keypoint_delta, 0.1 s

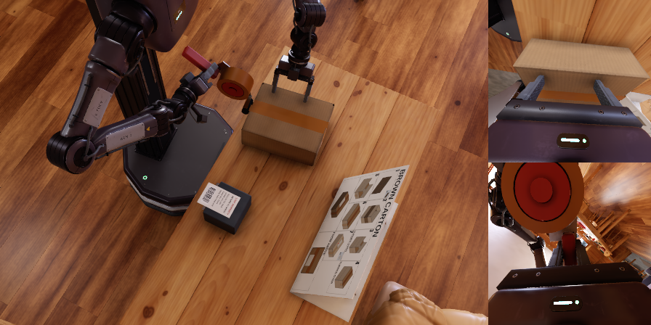R -100 1385 967, 50 17 85, -61 76 21, 22. L 157 1504 951, -14 91 -40, 94 0 -33, 99. Base. Camera 1624, 0 91 42, 100 0 0

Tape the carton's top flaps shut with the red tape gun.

R501503499488515505515483496 L500505499503500499495498503 B500500500
